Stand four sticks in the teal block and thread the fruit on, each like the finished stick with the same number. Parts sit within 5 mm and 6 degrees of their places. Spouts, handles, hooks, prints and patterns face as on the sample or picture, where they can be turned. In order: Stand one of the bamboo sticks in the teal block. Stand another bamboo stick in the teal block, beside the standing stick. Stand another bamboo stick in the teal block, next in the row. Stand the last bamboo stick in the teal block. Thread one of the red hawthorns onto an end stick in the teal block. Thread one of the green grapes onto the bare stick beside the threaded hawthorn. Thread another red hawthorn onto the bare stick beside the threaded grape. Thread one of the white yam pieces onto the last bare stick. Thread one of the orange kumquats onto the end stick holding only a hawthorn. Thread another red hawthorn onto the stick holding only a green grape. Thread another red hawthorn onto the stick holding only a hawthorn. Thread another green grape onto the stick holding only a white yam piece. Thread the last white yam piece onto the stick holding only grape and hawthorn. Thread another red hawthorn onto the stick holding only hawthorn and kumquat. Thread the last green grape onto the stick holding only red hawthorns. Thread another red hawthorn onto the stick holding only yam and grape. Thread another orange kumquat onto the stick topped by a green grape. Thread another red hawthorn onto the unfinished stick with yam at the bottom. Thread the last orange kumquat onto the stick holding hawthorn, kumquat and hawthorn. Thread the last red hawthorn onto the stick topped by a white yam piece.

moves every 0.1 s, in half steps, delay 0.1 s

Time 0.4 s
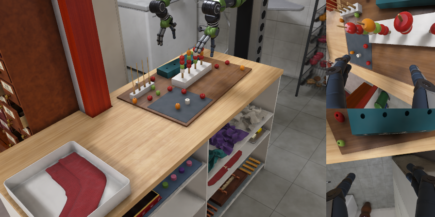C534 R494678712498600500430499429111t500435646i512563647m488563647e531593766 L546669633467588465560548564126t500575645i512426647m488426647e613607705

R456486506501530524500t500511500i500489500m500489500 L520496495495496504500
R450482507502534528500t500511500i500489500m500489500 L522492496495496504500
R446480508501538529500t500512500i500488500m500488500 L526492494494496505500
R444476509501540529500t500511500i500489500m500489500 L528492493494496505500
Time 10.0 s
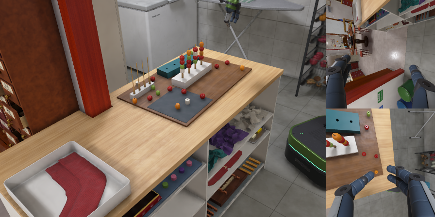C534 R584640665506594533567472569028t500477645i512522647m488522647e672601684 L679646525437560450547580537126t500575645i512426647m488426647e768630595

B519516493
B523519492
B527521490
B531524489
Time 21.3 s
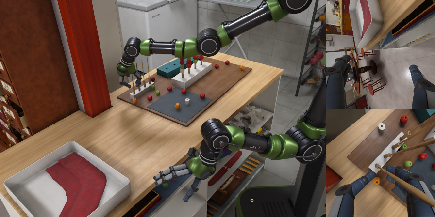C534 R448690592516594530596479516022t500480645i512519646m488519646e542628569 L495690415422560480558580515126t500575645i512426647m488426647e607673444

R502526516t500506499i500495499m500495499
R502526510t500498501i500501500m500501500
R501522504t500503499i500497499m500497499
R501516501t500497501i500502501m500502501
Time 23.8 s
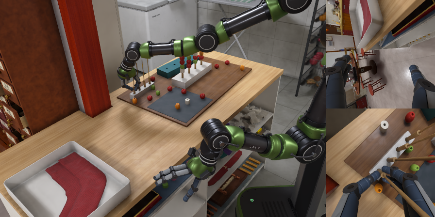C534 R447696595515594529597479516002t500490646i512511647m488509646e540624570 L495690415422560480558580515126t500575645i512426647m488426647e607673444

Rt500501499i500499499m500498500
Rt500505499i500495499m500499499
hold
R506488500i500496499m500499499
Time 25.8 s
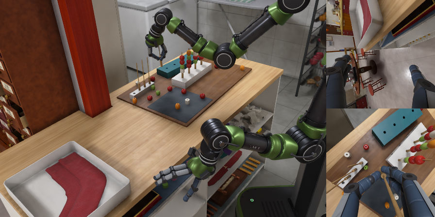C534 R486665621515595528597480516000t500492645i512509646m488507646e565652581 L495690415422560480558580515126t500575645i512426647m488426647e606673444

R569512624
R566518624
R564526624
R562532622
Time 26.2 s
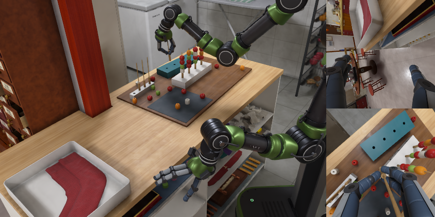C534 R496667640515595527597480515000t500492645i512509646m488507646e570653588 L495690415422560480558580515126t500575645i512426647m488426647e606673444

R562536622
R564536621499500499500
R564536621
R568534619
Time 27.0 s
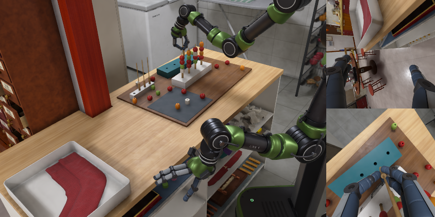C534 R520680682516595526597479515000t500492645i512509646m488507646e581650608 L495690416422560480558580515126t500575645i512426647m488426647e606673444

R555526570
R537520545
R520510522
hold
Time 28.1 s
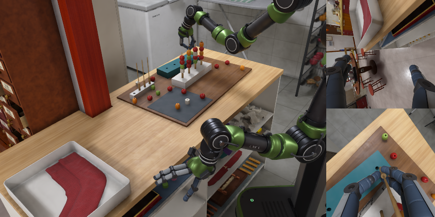C534 R527684692516595527597480515000t500492645i512509646m488507646e585648612 L495690416422560480558580515126t500575645i512426647m488426647e606673444

hold
hold
hold
R501498501494500506500
R500498503489500511500
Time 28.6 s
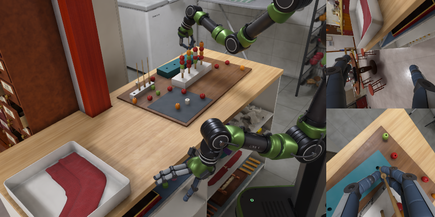C534 R527684692516595527597480515000t500492645i512509646m488507646e585648612 L495690416422560480558580515126t500575645i512426647m488426647e606673444

R500500506486500514500
R500502506486500514500
R501508504490500510500
R500512500
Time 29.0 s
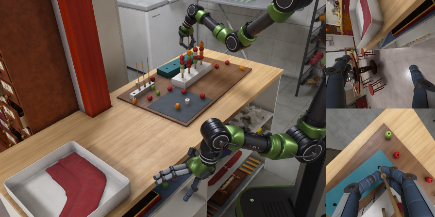C534 R526684693510597520598487516000t500492645i512509646m488507646e586647614 L495690416422560480558580515126t500575645i512426647m488426647e606673444

R501514499
R503512497
R503512497
R503514497
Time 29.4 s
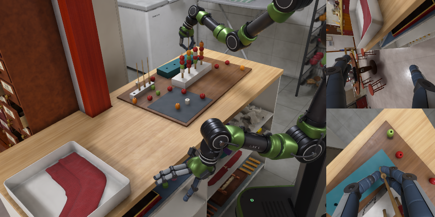C534 R526687693507598518598490517000t500492645i512509646m488507646e586647615 L495690416422560480558580515126t500575645i512426647m488426647e606673444

R503518497
R503522497
R501526499
R501528499
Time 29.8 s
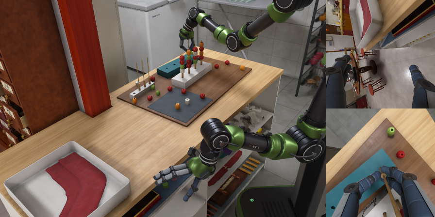C534 R526691693507598518598490517000t500492645i512509646m488507646e587647614 L495690416422560480558580515126t500575645i512426647m488426647e606673444

R501524499
R503518497
Rt500502499i500497499m500499500
hold
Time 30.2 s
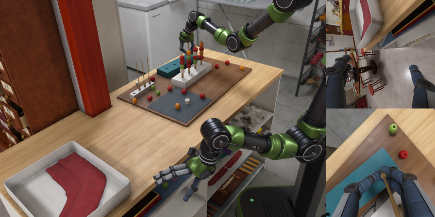C534 R526695693507598518598489517000t500492645i512509646m488506646e587648614 L495690416422560480558580515126t500575645i512426647m488426647e606673444

R501498499
hold
hold
Rt500501499i500499499m500501500
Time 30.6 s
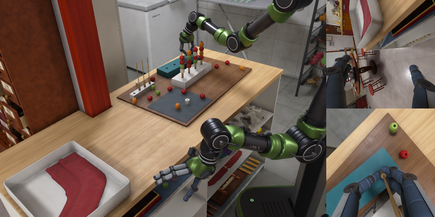C534 R526695693507598518598490517000t500492645i512509646m488507646e587648614 L495690416422560480558580515126t500575645i512426647m488426647e606673444

Rt500494500i500504500m500507501
Rt500487501i500511500m500513501
Rt500486501i500512500m500514501
Ri500510500m500511500
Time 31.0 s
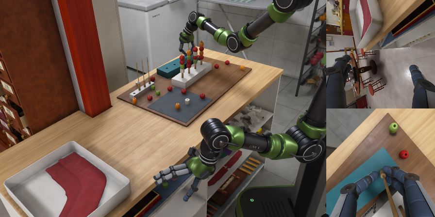C534 R526695693507598518598490517018t500482646i512517646m488517647e587648614 L495690416422560480558580515126t500575645i512426647m488426647e606673444

Ri500505500m500505500
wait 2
R503496489
R507490473
R508482455
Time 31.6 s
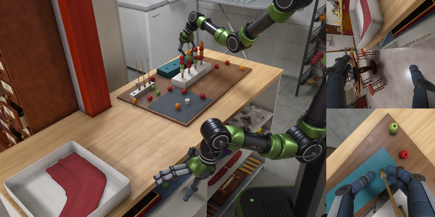C534 R526695692507598518598490517027t500477646i512522646m488522647e587649613 L495690416422560480558580515126t500575645i512426647m488426647e606673444

R506474439
R492460428
R475444420501502499500
R457428413
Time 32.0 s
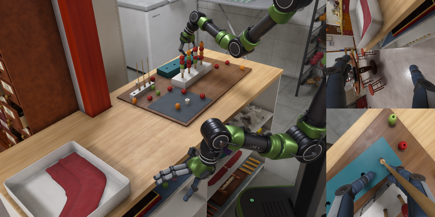C534 R526692684507598518598490517027t500477646i512522646m488522647e589653608 L495690416422560480558580515126t500575645i512426647m488426647e606673444

R442416410503504497500
R435416406503504497500
R432418403503504497500
R430426398503504497500
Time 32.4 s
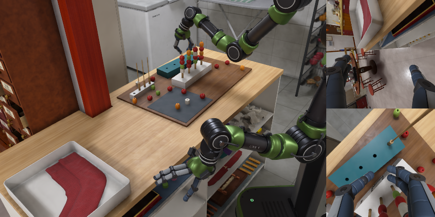C534 R516678668509598520598488515027t500477646i512522646m488522647e582655601 L495690416422560480558580515126t500575645i512426647m488426647e606673444

R428434393503504497500
R427442389503504497500
R425452385503504497500
R425460382503504497500
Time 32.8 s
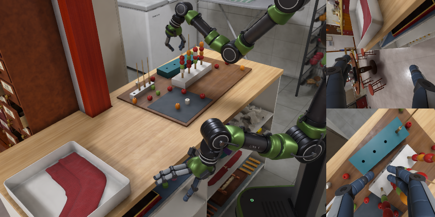C534 R504667650511597522598486512027t500477646i512522646m488522647e574653594 L495690416422560480558580515126t500575645i512426647m488426647e606673444

R428470379503504497500
R426476378503504497500
R428484376503504497500
R425494376506504497500
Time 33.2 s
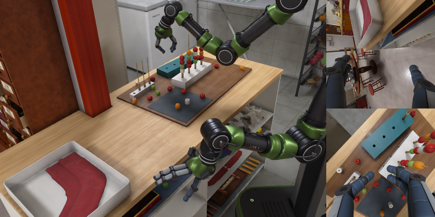C534 R491662631513596523598484509027t500477646i512522646m488522647e566651586 L495690415422560480558580515126t500575645i512426647m488426647e606673444

R426508378506504497500
R426524381504504499500
R428542388503504497500
R425560402503504497500
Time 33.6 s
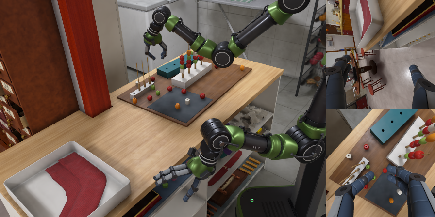C534 R479664610516595525598482506027t500477646i512522646m488522647e560648576 L495690415422560480558580515126t500575645i512426647m488426647e606673444

R420576422
R415584450503504500500
R412590478503502500500
R421582501503502500500
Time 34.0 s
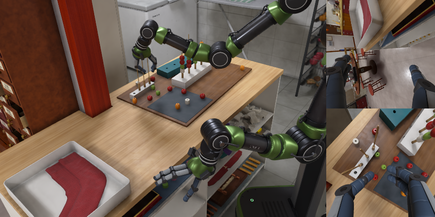C534 R467675599518595526598480504027t500477646i512522646m488522647e555645571 L495690415422560480558580515126t500575645i512426647m488426647e606673444

R438570509
R461548509
R482526507
hold
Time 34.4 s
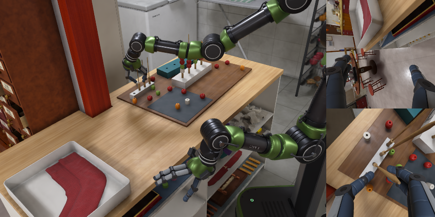C534 R454688599520594527598479503027t500477646i512522646m488522647e546634571 L495690415422560480558580515126t500575645i512426647m488426647e607673444

hold
hold
hold
hold
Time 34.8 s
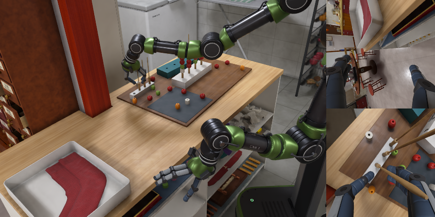C534 R454689599519594527598480503027t500477646i512522646m488522647e546634571 L495690415422560480558580515126t500575645i512426647m488426647e607673444

hold
hold
R504498501
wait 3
R501502504t500504500i500496500m500496500
R502506510t500503499i500498500m500498500
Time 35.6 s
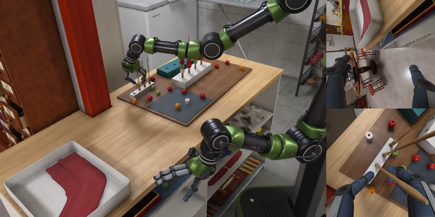C534 R454689600519594527598480503026t500478646i512521646m488521647e547634571 L495690415422560480558580515126t500575645i512426647m488426647e607673444

R502514516500502500500t500506498i500497499m500496499
R502522518t500501500i500499500m500499500
R502528516t500504499i500498499m500497499
R502528510t500499501i500498501m500499501
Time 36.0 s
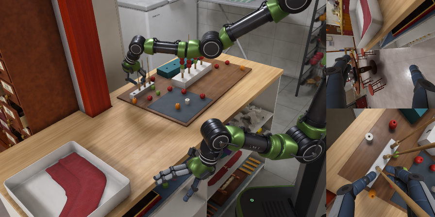C534 R454692602519594527598479503020t500482645i512519646m488518646e546633572 L495690415422560480558580515126t500575645i512426647m488426647e607673444

R503524506t500501500i500499500m500498500
R503516503t500499501i500499501m500500501
R503508500
Rm500501500
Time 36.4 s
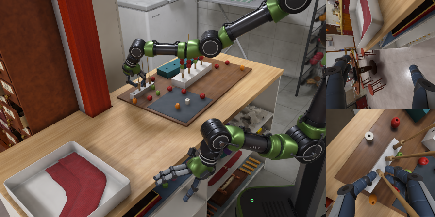C534 R453696603519594527598479502018t500482645i512518647m488517647e545632573 L495690415422560480558580515126t500575645i512426647m488426647e607673444

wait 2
Rt500505500i500495500m500495500
Ri500494500
Rt500506500i500494500m500495500
Rt500506500i500494500m500494500
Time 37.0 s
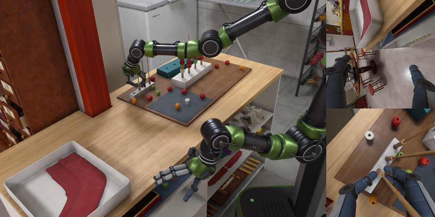C534 R453696603519594527598479502011t500486646i512513647m488514647e545632573 L495690415422560480558580515126t500575645i512426647m488426647e607673444

Rt500506500i500494500m500494500
Rt500506500i500494500m500494500
Rt500500499i500499499m500494499
Rt500504498i500496498m500498499
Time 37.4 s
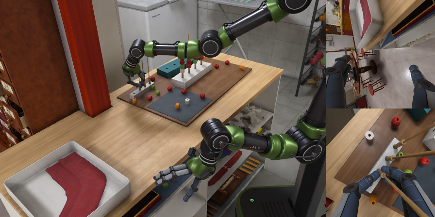C534 R453696603519594527598480502001t500490647i512509648m488508647e545632573 L495690415422560480558580515126t500575645i512426647m488426647e607673444

Rt500506497i500494497m500498498
Rt500506498i500495498m500499499
R503494500t500504498i500496498
R504480499
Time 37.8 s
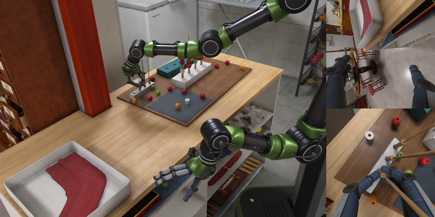C534 R453696603519594527598480502000t500491646i512509647m488506646e545632573 L495690415422560480558580515126t500575645i512426647m488426647e607673444

R504460499
R508438497
R514422494
R535412481
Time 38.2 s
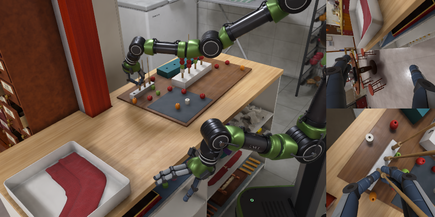C534 R454691603519594527598480502000t500491645i512509647m488507646e546633573 L495690415422560480558580515126t500575645i512426647m488426647e607673444

R555406472
R576406479t500504499
R588408502t500505498i500495498
R592416534m500498499
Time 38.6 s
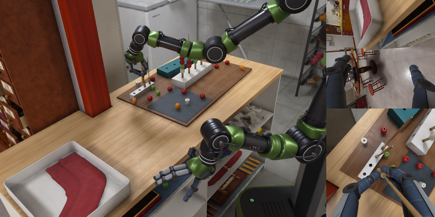C534 R461676600518594527598480503000t500491645i512509647m488507646e551640571 L495690415422560480558580515126t500575645i512426647m488426647e607673444

R590426565
R586444592497500497500
R582464608
R576486616
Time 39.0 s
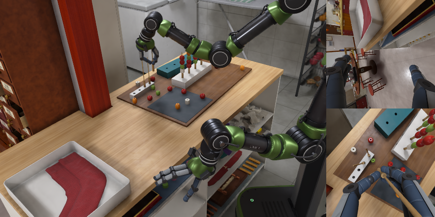C534 R477663610518595527598480503000t500491645i512509647m488507646e559647577 L495690415422560480558580515126t500575645i512426647m488426647e606673444

R572506621t500503499i500496499m500499500
R568524622
R564534621499500499500
R562542619
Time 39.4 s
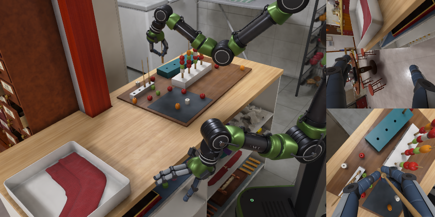C534 R488664630519595526598479503000t500491645i512509647m488507646e565650586 L495690415422560480558580515126t500575645i512426647m488426647e606673444

R561546618
R561548618
R562546619
R564544618500502500500
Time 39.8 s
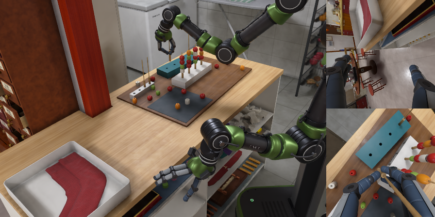C534 R497671648520595525598479503000t500491645i512509647m488507646e570651592 L495690415422560480558580515126t500575645i512426647m488426647e606673444

R565542617
R566538612499500501500
R565534605
R555530584
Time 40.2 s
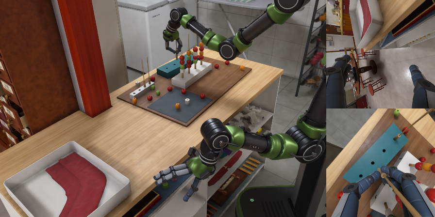C534 R509680670520595524598479503000t500491645i512509647m488507646e577650603 L495690415422560480558580515126t500575645i512426647m488426647e606673444

R542524560
R524516532
hold
hold
